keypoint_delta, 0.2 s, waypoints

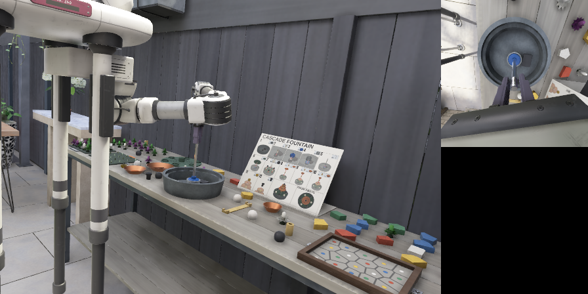R -79 220 1349, 0 100 0, 38 0 93, 21. Base. Camera 446, 2 17 98, 99 -11 0

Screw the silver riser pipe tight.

R500500500519500497481500503
